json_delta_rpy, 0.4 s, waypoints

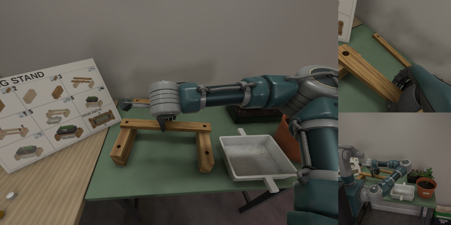R 478 -1 94, -1 -1 -100, 100 -4 -1, 33, tips 15 23 124, 21 72 125, 4 71 125, -13 69 122, -28 68 110. Base. Head -3 43. Camera 136 -7 475, 73 -4 -68, -5 -100 0

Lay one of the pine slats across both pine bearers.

{"arm": {"position": {"x": 0.0, "y": 0.1, "z": -2.4}, "grip": 0.19, "thumb": {"thumb_x": 0.3, "thumb_y": 19.1, "thumb_z": -5.0}, "index": {"index_x": -0.3, "index_y": -13.0, "index_z": -2.9}, "middle": {"middle_x": 0.2, "middle_y": -4.6, "middle_z": -1.2}, "ring": {"ring_x": 0.2, "ring_y": -3.1, "ring_z": -0.8}, "little": {"little_x": 0.1, "little_y": -0.1, "little_z": 0.0}}, "base": {"forward": -0.2, "left": -0.2, "turn_left": 0.0}, "head": {"pan": 0.1, "tilt": 0.0}}
